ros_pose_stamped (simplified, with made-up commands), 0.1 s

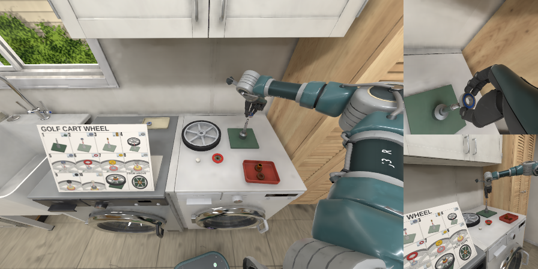R 608 -415 1041, 1 -3 -100, 42 -91 4, 28, tips 16 25 124, 23 66 125, 6 69 125, -10 43 56, -22 42 51. Base. Camera 132 -28 1452, 68 -19 -71, -27 -96 0
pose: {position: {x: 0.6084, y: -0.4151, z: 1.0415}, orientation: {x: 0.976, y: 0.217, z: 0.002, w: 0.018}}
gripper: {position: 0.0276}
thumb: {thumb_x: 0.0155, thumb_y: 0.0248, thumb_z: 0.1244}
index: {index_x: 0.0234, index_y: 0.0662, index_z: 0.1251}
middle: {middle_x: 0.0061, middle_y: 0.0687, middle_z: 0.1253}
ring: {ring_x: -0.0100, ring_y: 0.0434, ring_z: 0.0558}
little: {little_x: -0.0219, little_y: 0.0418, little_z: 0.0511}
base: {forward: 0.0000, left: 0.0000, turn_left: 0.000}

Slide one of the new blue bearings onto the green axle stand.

pose: {position: {x: 0.6092, y: -0.4127, z: 1.0376}, orientation: {x: 0.976, y: 0.217, z: 0.001, w: 0.019}}
gripper: {position: 0.0127}
thumb: {thumb_x: 0.0158, thumb_y: 0.0370, thumb_z: 0.1217}
index: {index_x: 0.0225, index_y: 0.0606, index_z: 0.1235}
middle: {middle_x: 0.0058, middle_y: 0.0634, middle_z: 0.1239}
ring: {ring_x: -0.0103, ring_y: 0.0428, ring_z: 0.0559}
little: {little_x: -0.0214, little_y: 0.0414, little_z: 0.0512}
base: {forward: -0.0001, left: -0.0001, turn_left: 0.000}
